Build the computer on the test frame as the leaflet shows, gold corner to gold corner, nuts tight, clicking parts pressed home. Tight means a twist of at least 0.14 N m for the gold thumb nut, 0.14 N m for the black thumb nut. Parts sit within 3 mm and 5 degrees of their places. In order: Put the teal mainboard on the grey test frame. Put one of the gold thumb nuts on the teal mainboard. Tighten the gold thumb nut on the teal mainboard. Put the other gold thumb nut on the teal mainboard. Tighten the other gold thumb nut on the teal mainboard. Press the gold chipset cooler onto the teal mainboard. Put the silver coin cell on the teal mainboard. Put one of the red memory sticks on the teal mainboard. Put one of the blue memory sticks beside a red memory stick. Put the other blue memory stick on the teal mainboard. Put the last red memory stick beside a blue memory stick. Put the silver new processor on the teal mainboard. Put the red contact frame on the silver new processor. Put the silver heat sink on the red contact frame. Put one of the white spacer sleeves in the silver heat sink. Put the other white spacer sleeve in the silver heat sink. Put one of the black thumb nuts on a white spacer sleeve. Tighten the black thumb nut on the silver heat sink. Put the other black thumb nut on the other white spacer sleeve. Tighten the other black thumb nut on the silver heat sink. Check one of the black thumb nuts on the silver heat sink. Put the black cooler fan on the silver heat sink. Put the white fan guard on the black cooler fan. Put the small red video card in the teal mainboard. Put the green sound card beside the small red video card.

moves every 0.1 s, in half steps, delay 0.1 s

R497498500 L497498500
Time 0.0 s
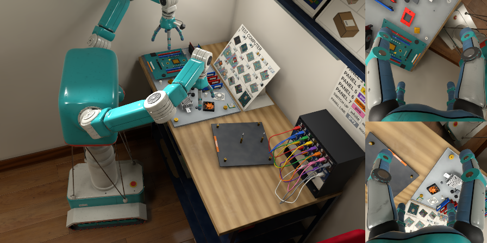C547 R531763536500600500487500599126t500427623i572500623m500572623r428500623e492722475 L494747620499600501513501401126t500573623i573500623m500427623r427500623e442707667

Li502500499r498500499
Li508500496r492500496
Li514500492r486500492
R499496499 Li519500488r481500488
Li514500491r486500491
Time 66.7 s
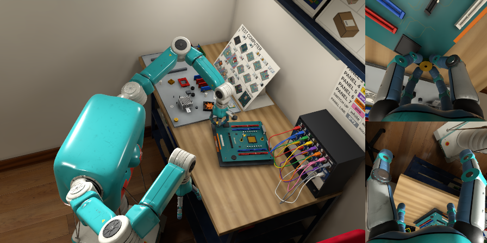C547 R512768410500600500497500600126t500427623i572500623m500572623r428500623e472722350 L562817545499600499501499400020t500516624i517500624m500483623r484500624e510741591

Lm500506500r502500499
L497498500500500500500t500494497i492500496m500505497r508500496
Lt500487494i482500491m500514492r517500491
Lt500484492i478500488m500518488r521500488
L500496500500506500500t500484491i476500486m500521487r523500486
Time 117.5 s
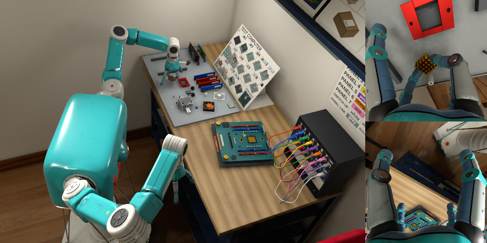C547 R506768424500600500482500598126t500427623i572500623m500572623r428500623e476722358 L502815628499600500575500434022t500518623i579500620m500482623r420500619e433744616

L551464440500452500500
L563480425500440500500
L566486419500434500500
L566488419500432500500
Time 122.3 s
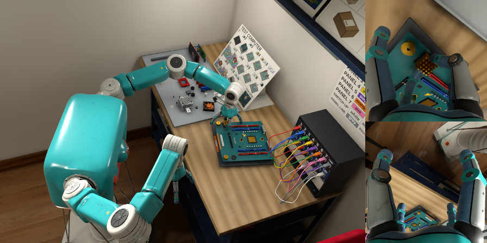C547 R506768424500600500482500598126t500427623i572500623m500572623r428500623e476722358 L572816546499600502490498600022t500518623i575500622m500483622r425500622e506752571

L497512500
L497516500
L497522500
L497528500
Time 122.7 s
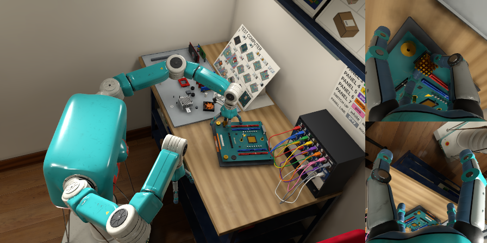C547 R506768424500600500482500598126t500427623i572500623m500572623r428500623e476722358 L572817545500600502490498600022t500519623i575500622m500483621r425500622e506752571

hold
hold
L497520503
L497514503
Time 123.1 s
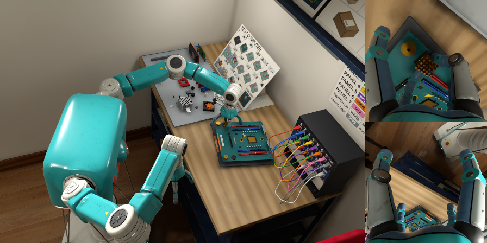C547 R506768424500600500482500598126t500427623i572500623m500572623r428500623e476722358 L572818545500600502490498600022t500519623i575500622m500484621r425500622e506752571

L497508503
L497502503
L497496503
L499490501
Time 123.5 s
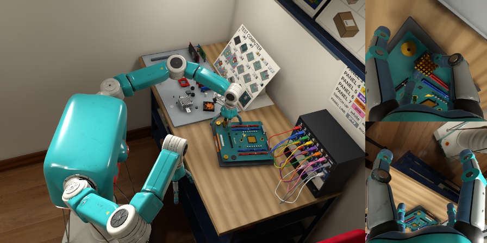C547 R506768424500600500482500598126t500427623i572500623m500572623r428500623e476722358 L572817545499600502490498600022t500519623i575500622m500483622r425500622e506752571

hold
hold
L497496500
Lt500485492m500522487
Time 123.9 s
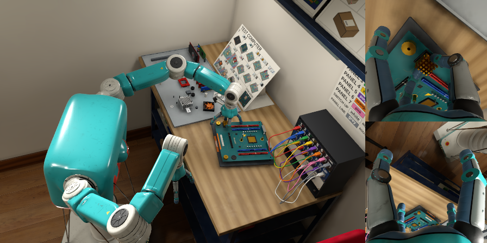C547 R506768424500600500482500598126t500427623i572500623m500572623r428500623e476722358 L572816545499600502490498600022t500518623i575500622m500483622r425500622e506752571

hold
L497504500
L497512500
L499516501
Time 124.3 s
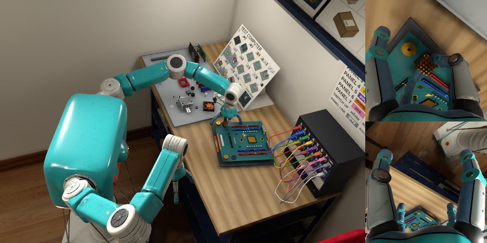C547 R506768424500600500482500598126t500427623i572500623m500572623r428500623e476722358 L572817545499600502490498600022t500519623i575500622m500483622r425500622e506752571

L499520501
L499526501500500500500
L497532503m500520490
hold
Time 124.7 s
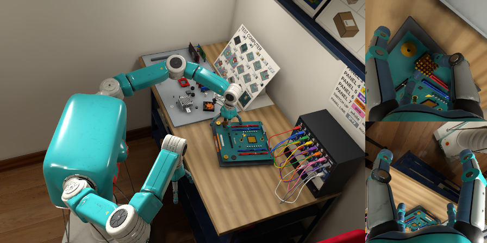C547 R506768424500600500482500598126t500427623i572500623m500572623r428500623e476722358 L572818545501600501490499600021t500520623i575500622m500485620r425500622e506752572

hold
L497524503
L497516503
L497508503
L497502503
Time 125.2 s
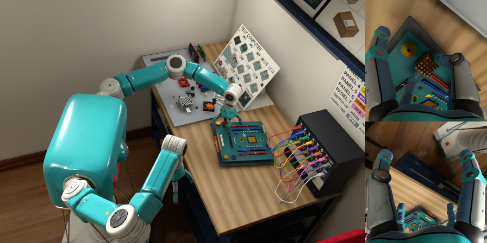C547 R506768424500600500482500598126t500427623i572500623m500572623r428500623e476722358 L572818545500600502490498600022t500520622i575500622m500485620r425500622e506752572

L499494501
L499490501
L499490501
Lm500522488
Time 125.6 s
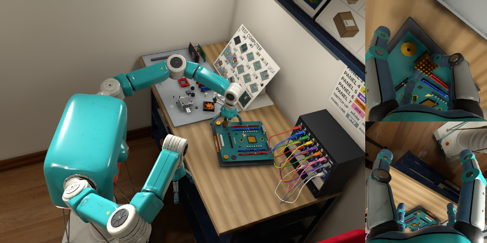C547 R507768424500600500482500598126t500427623i572500623m500572623r428500623e476722359 L572817545499600502490498600022t500519622i575500622m500483622r425500622e506752572

hold
hold
L499492499
L499488499
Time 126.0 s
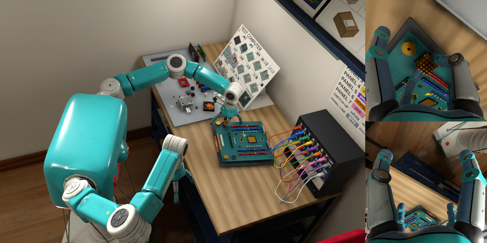C547 R507768424500600500482500598126t500427623i572500623m500572623r428500623e476722358 L572816545500600502490498600022t500519623i575500622m500484622r425500622e506752572

L499490499
hold
hold
L497506500
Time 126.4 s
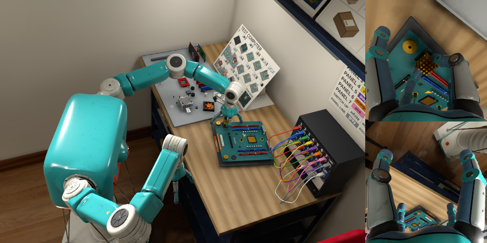C547 R506768424500600500482500598126t500427623i572500623m500572623r428500623e476722358 L572815545500600502490498600022t500519623i575500622m500484622r425500622e506751572

L497514500499500499500
Lt500485493m500522487
hold
L497498500
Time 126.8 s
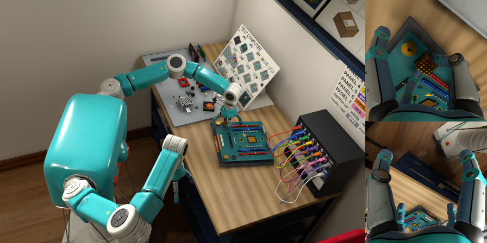C547 R506768424500600500482500598126t500427623i572500623m500572623r428500623e476722358 L572817545500600501490499600022t500519623i575500622m500484622r425500622e506752572

hold
L499500501
L499506501
L499512499501500501500
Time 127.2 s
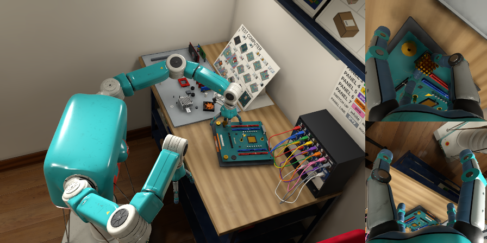C547 R506768424500600500482500598126t500427623i572500623m500572623r428500623e476722358 L572817545500600501490499600022t500519623i575500622m500484622r425500622e506752572

L499518499
L497524500
hold
Lt500482491m500518491
